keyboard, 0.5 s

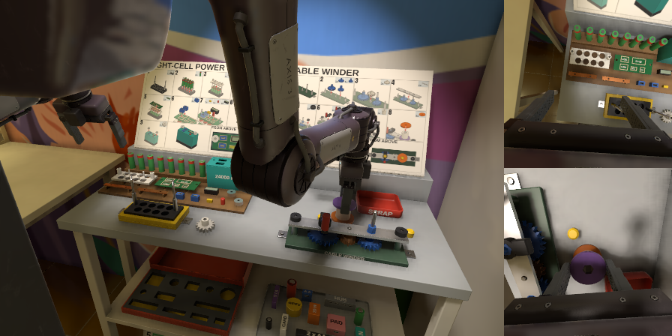R 236 408 661, 0 100 0, 24 0 97, 57. L -380 273 730, 7 94 34, 98 0 -19, 110. Base. Camera 457, 0 43 90, 100 -1 0

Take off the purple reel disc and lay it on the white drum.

R> r1 z13
